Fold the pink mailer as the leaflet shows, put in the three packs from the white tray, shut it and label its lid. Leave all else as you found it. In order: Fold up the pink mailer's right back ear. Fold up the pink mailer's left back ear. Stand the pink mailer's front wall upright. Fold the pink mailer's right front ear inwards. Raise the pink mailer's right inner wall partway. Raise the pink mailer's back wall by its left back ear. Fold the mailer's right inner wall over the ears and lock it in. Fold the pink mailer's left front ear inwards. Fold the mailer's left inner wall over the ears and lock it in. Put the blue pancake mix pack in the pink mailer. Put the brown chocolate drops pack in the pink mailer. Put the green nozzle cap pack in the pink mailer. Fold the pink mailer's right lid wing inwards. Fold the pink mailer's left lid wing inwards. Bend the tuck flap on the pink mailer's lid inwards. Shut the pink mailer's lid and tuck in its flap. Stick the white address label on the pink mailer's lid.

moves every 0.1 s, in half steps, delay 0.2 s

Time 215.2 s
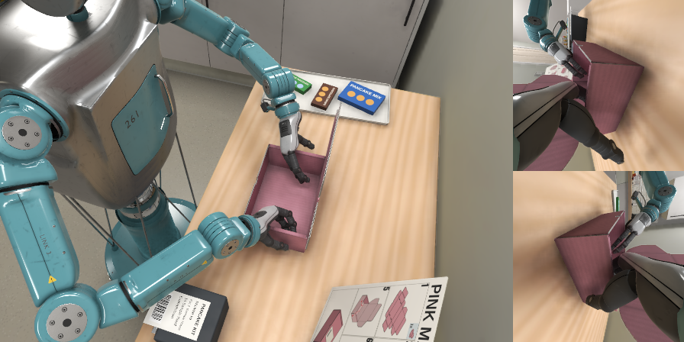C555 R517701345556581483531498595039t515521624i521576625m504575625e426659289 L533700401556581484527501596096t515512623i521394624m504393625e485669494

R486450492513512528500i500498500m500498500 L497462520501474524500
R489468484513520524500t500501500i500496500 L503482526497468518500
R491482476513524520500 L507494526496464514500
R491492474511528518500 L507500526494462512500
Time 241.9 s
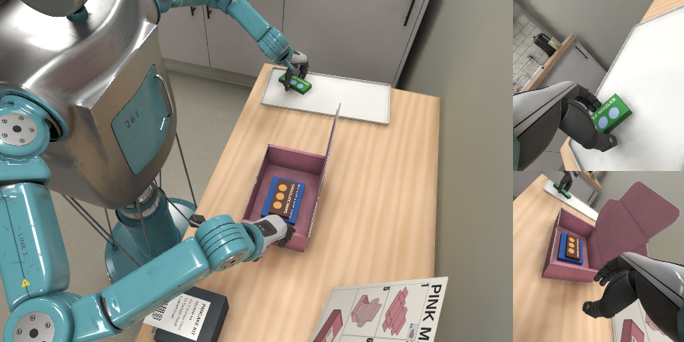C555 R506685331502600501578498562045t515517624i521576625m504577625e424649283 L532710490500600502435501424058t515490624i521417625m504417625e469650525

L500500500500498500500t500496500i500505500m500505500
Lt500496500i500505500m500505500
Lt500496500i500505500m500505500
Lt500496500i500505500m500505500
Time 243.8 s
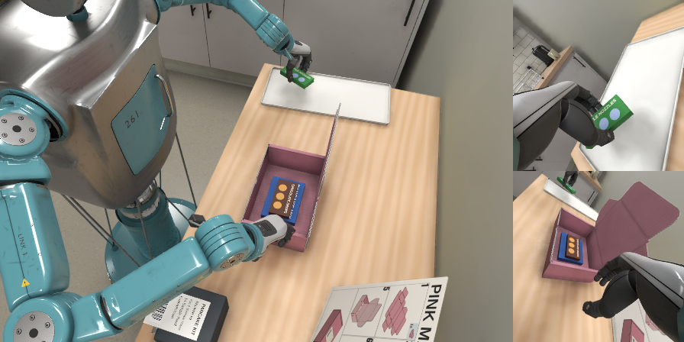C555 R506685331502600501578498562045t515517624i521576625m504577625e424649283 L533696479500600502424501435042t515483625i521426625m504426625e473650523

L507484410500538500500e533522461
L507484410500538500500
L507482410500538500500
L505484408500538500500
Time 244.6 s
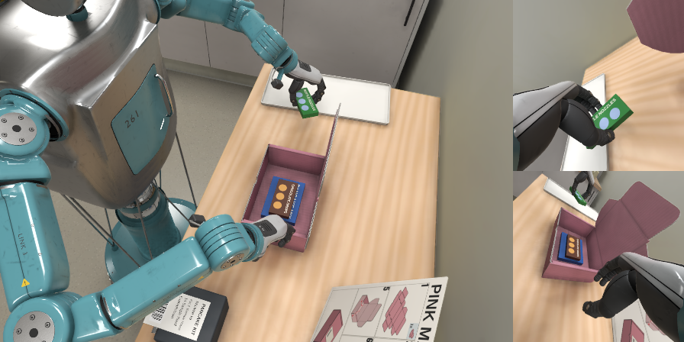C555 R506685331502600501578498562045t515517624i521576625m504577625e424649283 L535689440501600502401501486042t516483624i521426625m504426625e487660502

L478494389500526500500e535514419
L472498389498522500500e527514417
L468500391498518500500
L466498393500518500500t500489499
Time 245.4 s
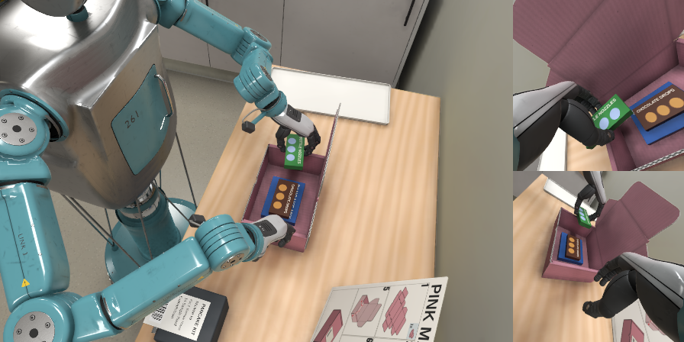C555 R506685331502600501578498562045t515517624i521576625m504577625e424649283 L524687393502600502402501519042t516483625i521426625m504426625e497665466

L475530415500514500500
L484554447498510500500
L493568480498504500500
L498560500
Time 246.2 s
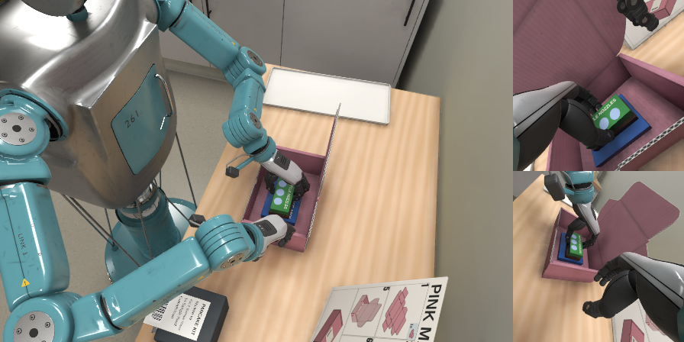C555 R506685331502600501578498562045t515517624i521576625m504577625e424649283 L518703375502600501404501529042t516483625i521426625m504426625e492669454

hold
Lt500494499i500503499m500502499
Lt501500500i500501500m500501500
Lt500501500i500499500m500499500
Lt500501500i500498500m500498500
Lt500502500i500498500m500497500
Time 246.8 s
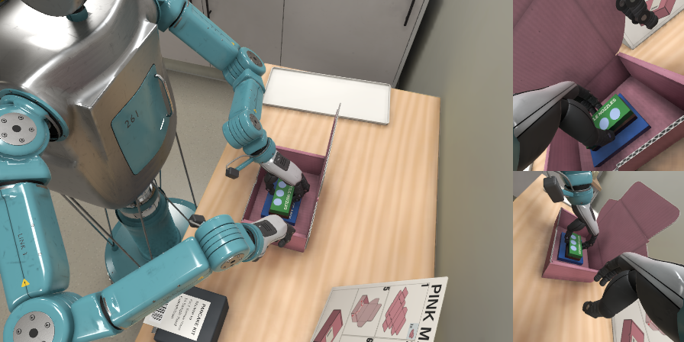C555 R506685331502600501578498562045t515517624i521576625m504577625e424649283 L518703375502600501404501528044t516484625i521425625m504425626e492670454

Lt500503500i500497500m500497500
hold
Lt499501500m500498500
Lt499499500
L500498500
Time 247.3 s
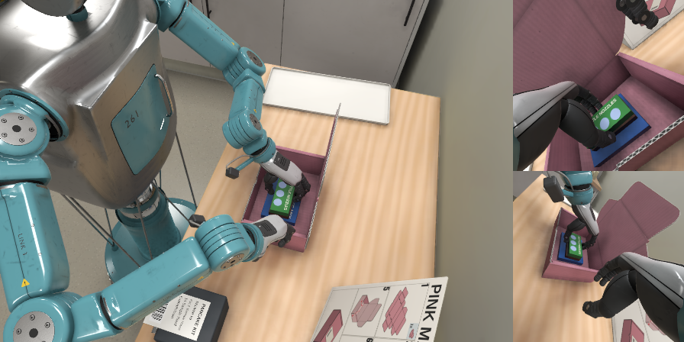C555 R506685331502600501578498562045t515517624i521576625m504577625e424649283 L518703375502600501404501528051t516487625i521421625m504421626e492670454

L498482504498502500500
L496452510496504502500
L491430516494506502500e519478515
L489424516494508502500e521476515
L492442512496506502500e516482509
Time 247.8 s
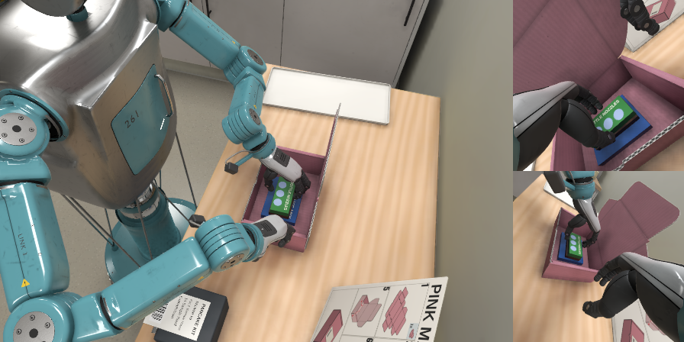C555 R506685331502600501578498562045t515517624i521576625m504577625e424649283 L517696376501600499405501530050t515486625i521421625m504421626e494667456

L496472506
hold
L500500500500500500500
hold
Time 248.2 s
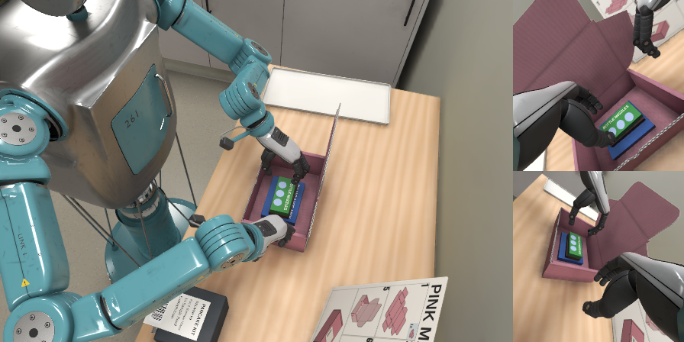C555 R506685331502600501578498562045t515517624i521576625m504577625e424649283 L516686378500600496406501533050t515486625i521421625m504421626e497665457

R500498498500502498500t500502500i500497500m500498500 Lt500497500i500503500m500503500
R504496494504506490500t500504500i500495500m500496500 L494502506498500500500t500495500i500505500m500505500
R506494488509510480500t500504500i500495500m500496500 L488504510496500502500t500495500m500506500
R506492486513512476500t500504500i500495500m500496500 L486504513496500502500t500495500i500505500m500506500
R507492484513512474500t500504500i500495500m500496500 L486502511496500502500t500495500i500505500m500506500
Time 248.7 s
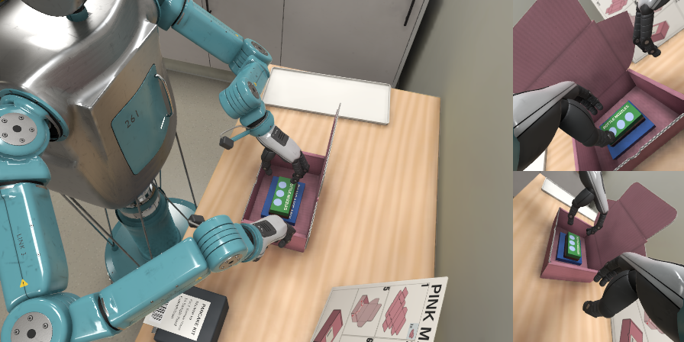C555 R507684330506600503580493560040t515519624i521573625m504575625e420649282 L515687379500600495406502534043t515483625i521425625m504424626e496666459

R509492484513512474500t500504500i500495500m500496500 L486504513496500502500t500495500i500505500m500506500
R508492486513514474500t500504500i500495500m500496500 L486504513496502502500t500495500i500505500m500506500
R508492486513514476500t500504500i500495500m500496500 L486502513t500495500i500505500m500506500
R508494486511512476500t500504500i500495500m500496500 L486504511498500502500t500494500i500505500m500506500
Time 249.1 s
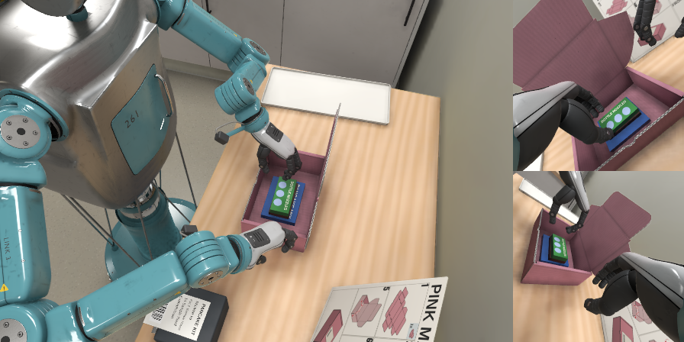C555 R509683327525596511582473551030t515523624i521567625m504570625e411650280 L512687382499600492406502534031t515477625i521431625m504432626e495668462

R508494486511512476500t500504500i500495500m500496500 L486504511496500502500t500494500i500505500m500506500
R508494486513514474500t500504500i500495500m500496500 L486504511t500494500i500505500m500506500
R512492486513514474500t500504500i500494500m500496500 L486504513496500502500t500494500i500505500m500506500
R514494487513512476500t500504500i500494500m500496500 L486504513496500502500t499494500i500505500m500506500
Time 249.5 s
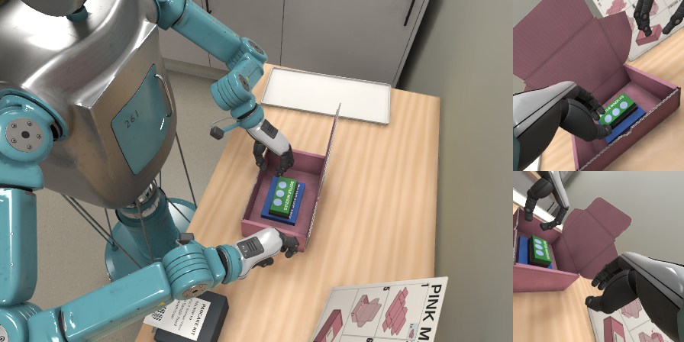C555 R512681324543589516580455540020t515528624i521561626m504565625e405651280 L509688384498599490406502534018t516471625i521437625m504439626e493669465

R518496487513512476500t500504500i500494500m500496500 L486504513496502502500t499494500i500505500m500506500
R524496487511512476500t500505500i500494500m500496500 L486504513496502502500t500494500i500505500m500506500
R535496485511512478500t500505500m500496500 L486504513496500502500t500494500i500505500
R544496488509510482500t500505500m500496500 L486504511t500494499i500506500
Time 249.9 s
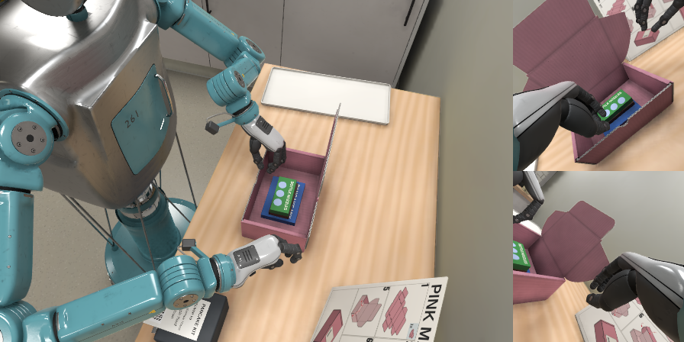C555 R516679322559578519573438528010t515533624i521554626m504560625e402657283 L505689387497599487406501535004t515464625i521443626m504446626e491671470

R550498494506506488500t500505500m500495500 L492516506498500500500t500494498i500503499m500502499
R552498506502504492500t500505500m500495500 L498528502t501485494i499509496m501505497
R537500523t500505500m500495500 L500532500t503475489i498516492m501508495e494504514
R513500540t500504499i500497499m500499500 L500528500t502482493i499511495m501506497
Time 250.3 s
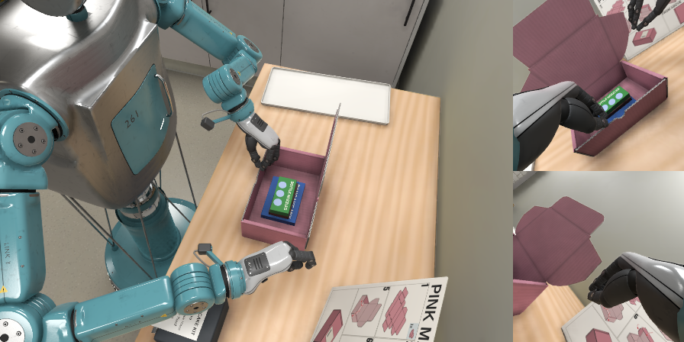C555 R524678320568570520568429520001t516538625i521551626m504556625e406662287 L503690389496599485406502535000t515458624i521447626m504449626e490672472

R478500543t501514495i499490496m501496498 L500526502t504474487i499517491m501510495
R454502542t502517493i499488495m501496497 Lt505472485i501520490m501511494
R446500552t501509497i500494498m500498499 L496526502t503477489i498516493m499510496
R450500562t501502499i500498499m500501501 Lt503476488m498511495
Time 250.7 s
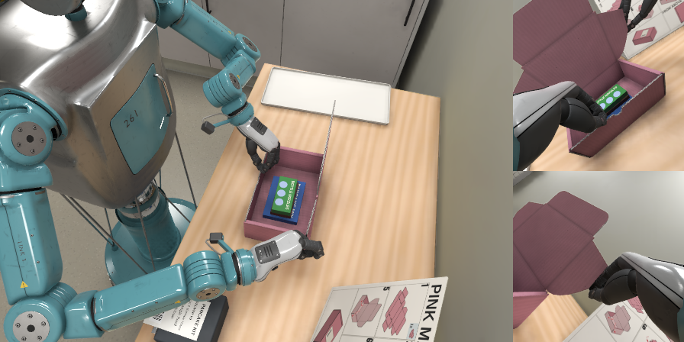C555 R525678327570569519567428519000t514542624i521550625m504551624e406672294 L504693389497599484406503535000t515455623i523449625m507450625e489673474

R463500571i500498499 Lt504481491i499513494m501509496
R479500575 Lt503485494i501511495m502507497
R501498576 L498526504t503490497i501507497m503505499
R523500573i500501500 L496526504t502496499i500503499m502503500
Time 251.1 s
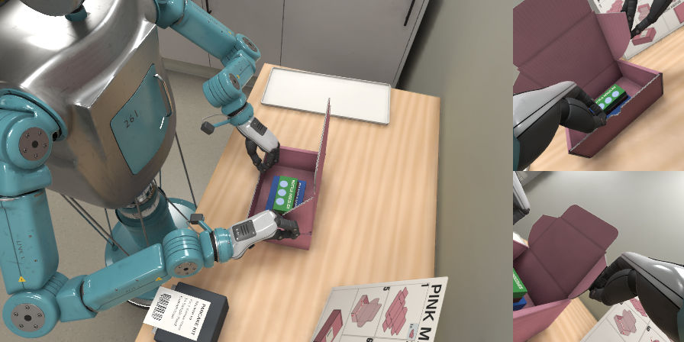C555 R516678338570569519566428519000t514540624i521549625m504551625e401679302 L503693388497599483406503535000t513455623i520448625m502451624e489673473

R546500558t501504498
R561502540
R565502520i501502500 L496526502
R560502506t501504499
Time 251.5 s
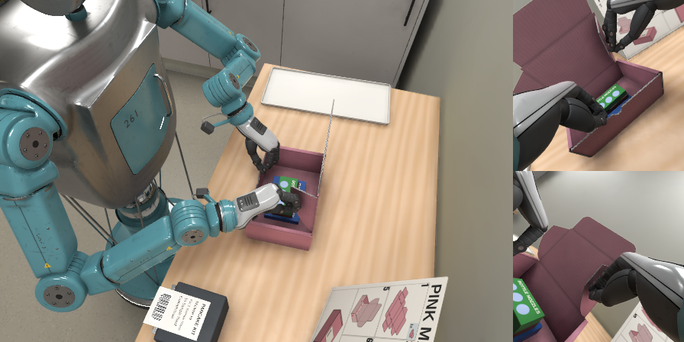C555 R522677354570569519567428519000t514539624i521548625m505551625e411687317 L503693389498599484406504535000t515454623i522446626m504450626e489673474

R538502499
R516500499
R504500498
hold
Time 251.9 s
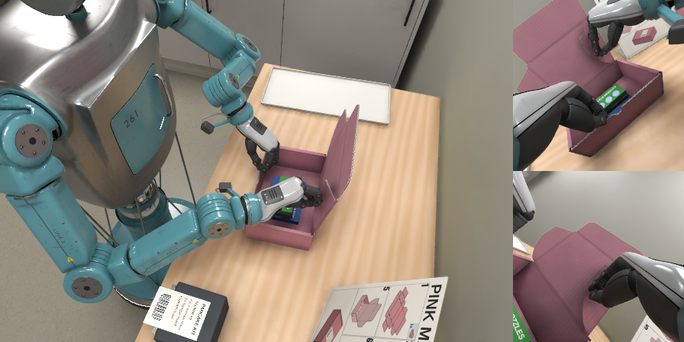C555 R531678355570569519567428520000t514539624i522548625m505550624e418686318 L503693389498599483406504535000t515454623i522446626m505450626e489673474

hold
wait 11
Rt500503498i500502500
R498502500
R476502501
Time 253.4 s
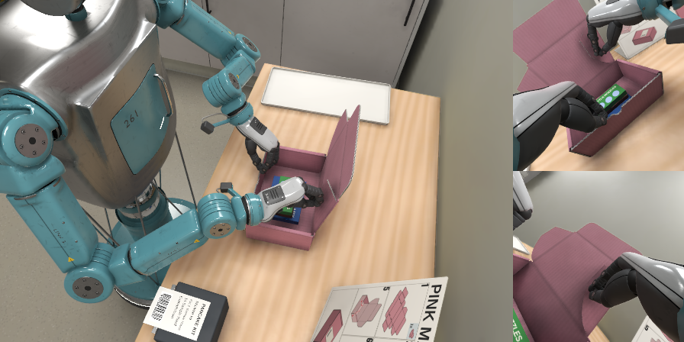C555 R531678355570569519566428520000t514539624i522548625m505550624e418686318 L503693389498599483406504535000t515454623i522446626m505450626e489673474

R450502500t501503499
R436500492 L498526500
R437500478 L500526500
R443502464
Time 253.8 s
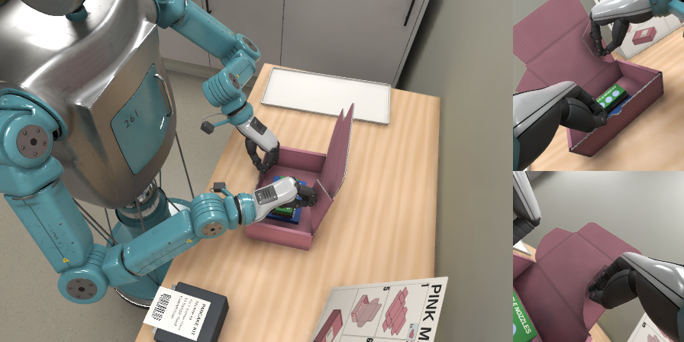C555 R524678355570569519566428519000t513539623i521548625m505550625e410688317 L503693389498599483406504535000t515454623i522446626m505450626e489673474

R448502456
R450500450
R456500450
R473502467
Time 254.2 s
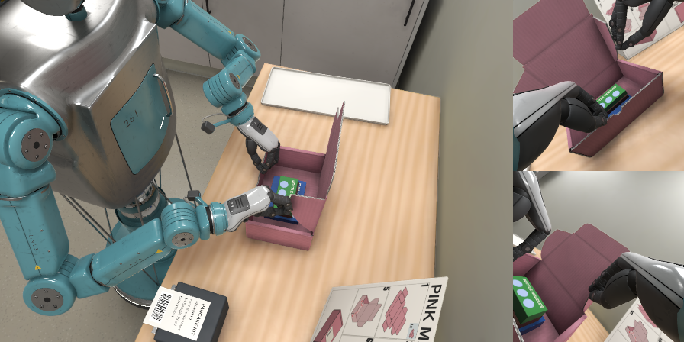C555 R511677347570569519566428519000t513539623i521548625m505551625e396683308 L503693389497599483406503535000t515455623i522447626m505450626e489673474

hold
hold
hold
hold
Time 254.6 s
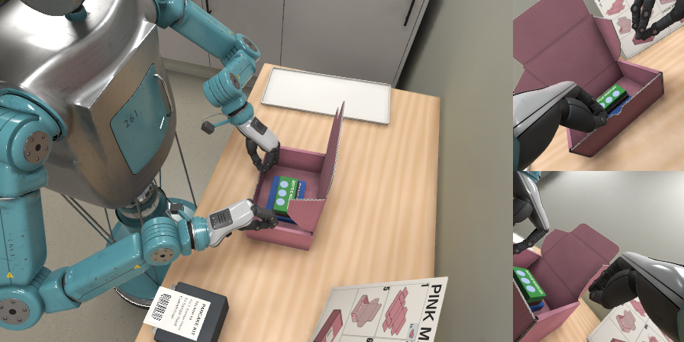C555 R506677342570569519566428520000t513539623i521548625m505551625e391680304 L504693389497599483406503535000t515455623i522447626m505450626e489673474

hold
hold
R504502498
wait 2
Rt501504499
hold
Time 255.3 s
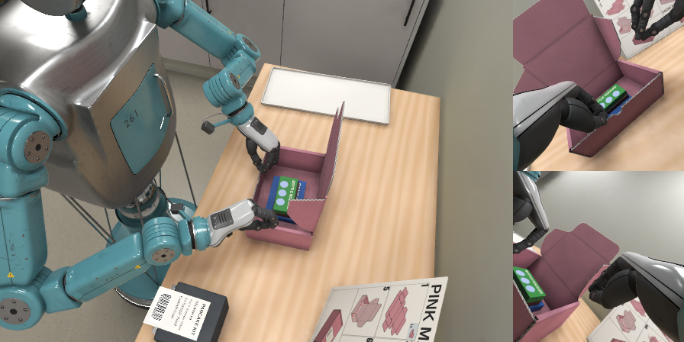C555 R507677342570569519567428519000t513539623i521548625m505551625e392680304 L504693389497599483406503535000t515455623i522447626m505450626e489673474

hold
R499508516504506512500 L500496508502502502500
R499514534505512526500 L505470516502504498500
R497512542505514530500 L523456535498508486500
R495510542505514530500 L536460553497512476500t501494498i499505498m500501498
R495514542505514532500 L542474562497514470500t501493498
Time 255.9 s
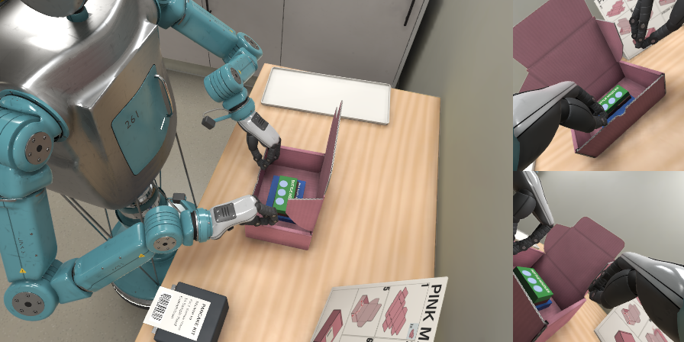C555 R506680347560578517577438513000t514539623i521548625m505551625e396686313 L506688392500599484408506538000t515456624i522447625m505451626e491670477

R495514542505514532500 L546482564497516468500t501492497i499506497m500502498e488462602
R495514542505512532500 L546484562497516468500t501491497i499507498e480456605
R495516540503512532500 L546484562495516468500t501491496i499508497m500503498
R495516540503514532500 L550486558493516470500t501494498i499506498m500503499
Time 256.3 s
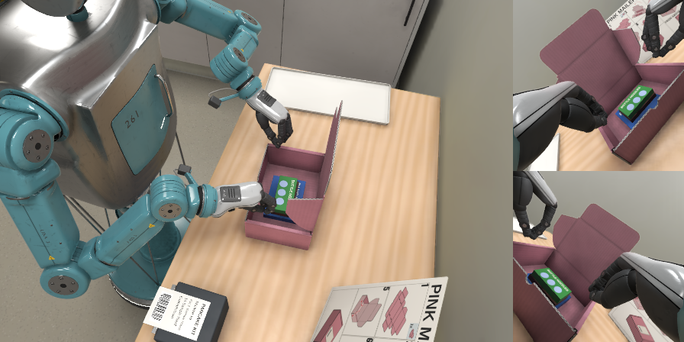C555 R504683356542589515590457502000t514539623i521548625m505551625e406691324 L516683405521596481416527547000t515455624i522447625m504450625e489663497

R495516542505514530500e557502536 L554488556491514470500t500500499i499502499m500501500
R497516542505514530500e559494520 L558490550487514472500i500501499
R497516540505514532500e562488512 L561492542483516473500
R497516540505512532500i501502500e560484514 L565494538479516473500
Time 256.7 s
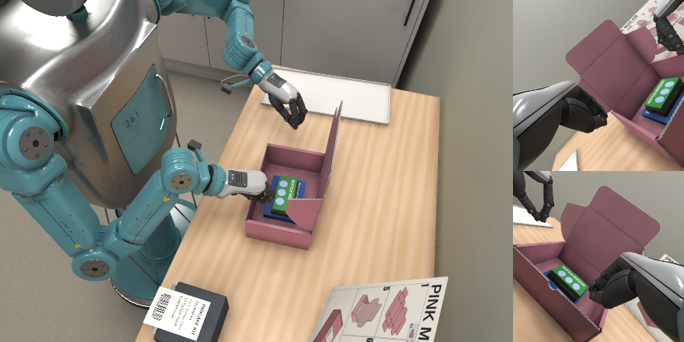C555 R502687365523596515597478492000t514539623i521548625m505551625e418691332 L528680417538588472430548553000t515456623i521447625m504450625e480653516

R497518536505512530500t501503499i501503500e552484512 L567494534479516475500
R497524522501508518500e528488493 L573498525481514477500
R498528508e505492472 L580500511483512481500
R498532500e493494466 L580502491490508488500
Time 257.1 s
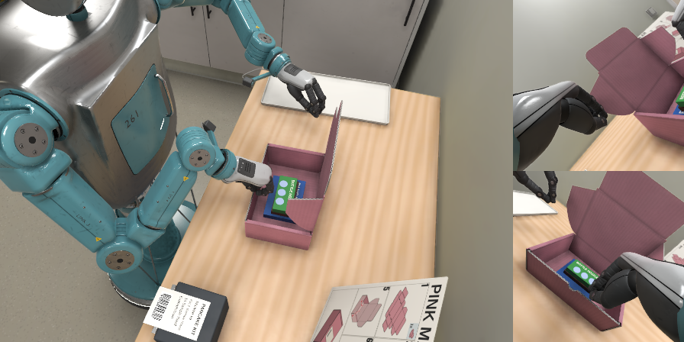C555 R501690372505599516599497483000t514539623i522548625m505551625e428688333 L543678424549575455446566552000t515456623i522447625m504450625e474650522

R500530498i500502500e489498476 L571500472496504494500
R500530498t501506499i500496498m500499499 L536500455
Rt501505499i500495498 L496502450t500498500
R502528500500500504500t501507499i499494497m500498499 L459502467
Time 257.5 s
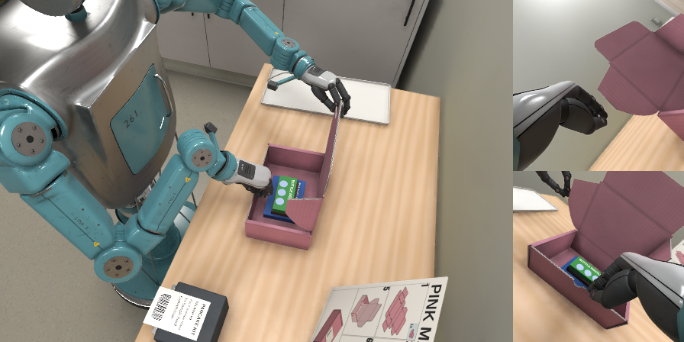C555 R501693372506598516599496483000t514542622i522548625m505551625e428687328 L556677419551569450452572551000t515456623i522447625m504450625e480655515

Rt501508498i498494497 L439500484
Rt502508498i498493497 L427498481
R498528498t503509498i498492497m500497499 L425496469e484510503
Rt503510497m500496498 L434496456500500500500e496516490
